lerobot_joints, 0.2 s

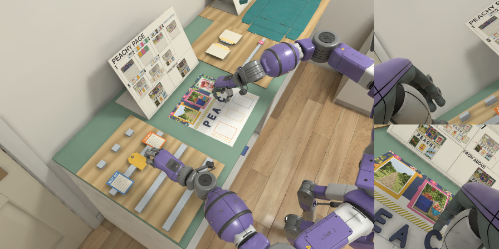R joints 121 27 -96 86 58 -64 65, 647 -61 45, 0 1 -100, 100 5 0, 18, tips 15 23 124, 15 68 126, 6 44 69, -10 41 61. L joints 96 67 -76 93 -11 -26 95, 695 357 104, 71 1 -71, -71 -1 -71, 20, tips 15 -30 125, 24 -65 125, 6 -65 125, -10 -40 66. Torso joints 363. Base. Camera 364 666 947, 30 -48 -82, -85 -53 0
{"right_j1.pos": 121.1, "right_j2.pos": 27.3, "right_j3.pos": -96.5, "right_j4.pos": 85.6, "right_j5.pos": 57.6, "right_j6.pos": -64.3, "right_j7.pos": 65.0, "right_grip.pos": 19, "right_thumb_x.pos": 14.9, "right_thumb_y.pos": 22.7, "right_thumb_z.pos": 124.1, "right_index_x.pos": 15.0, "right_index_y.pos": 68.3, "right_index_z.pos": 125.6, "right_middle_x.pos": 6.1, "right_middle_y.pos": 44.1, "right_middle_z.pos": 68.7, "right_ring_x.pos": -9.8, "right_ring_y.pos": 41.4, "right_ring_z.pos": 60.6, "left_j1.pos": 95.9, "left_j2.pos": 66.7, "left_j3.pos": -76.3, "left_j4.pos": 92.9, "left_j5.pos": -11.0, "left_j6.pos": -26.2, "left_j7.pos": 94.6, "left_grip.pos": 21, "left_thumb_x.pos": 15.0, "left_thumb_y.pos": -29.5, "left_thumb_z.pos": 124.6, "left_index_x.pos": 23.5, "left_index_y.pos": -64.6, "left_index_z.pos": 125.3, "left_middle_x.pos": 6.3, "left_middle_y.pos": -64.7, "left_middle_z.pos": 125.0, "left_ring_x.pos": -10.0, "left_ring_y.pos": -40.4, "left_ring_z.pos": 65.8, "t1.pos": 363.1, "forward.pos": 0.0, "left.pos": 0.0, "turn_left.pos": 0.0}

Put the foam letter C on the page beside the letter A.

{"right_j1.pos": 119.7, "right_j2.pos": 27.2, "right_j3.pos": -96.8, "right_j4.pos": 85.2, "right_j5.pos": 56.3, "right_j6.pos": -63.2, "right_j7.pos": 65.2, "right_grip.pos": 4, "right_thumb_x.pos": 15.2, "right_thumb_y.pos": 28.4, "right_thumb_z.pos": 123.3, "right_index_x.pos": 15.4, "right_index_y.pos": 63.2, "right_index_z.pos": 124.6, "right_middle_x.pos": 6.0, "right_middle_y.pos": 44.3, "right_middle_z.pos": 68.8, "right_ring_x.pos": -9.8, "right_ring_y.pos": 41.5, "right_ring_z.pos": 61.4, "left_j1.pos": 95.8, "left_j2.pos": 66.7, "left_j3.pos": -76.3, "left_j4.pos": 92.9, "left_j5.pos": -11.0, "left_j6.pos": -26.2, "left_j7.pos": 94.6, "left_grip.pos": 21, "left_thumb_x.pos": 15.0, "left_thumb_y.pos": -28.8, "left_thumb_z.pos": 124.7, "left_index_x.pos": 23.5, "left_index_y.pos": -64.6, "left_index_z.pos": 125.3, "left_middle_x.pos": 6.2, "left_middle_y.pos": -64.8, "left_middle_z.pos": 125.0, "left_ring_x.pos": -10.0, "left_ring_y.pos": -40.4, "left_ring_z.pos": 65.9, "t1.pos": 363.1, "forward.pos": 0.0, "left.pos": 0.0, "turn_left.pos": 0.0}
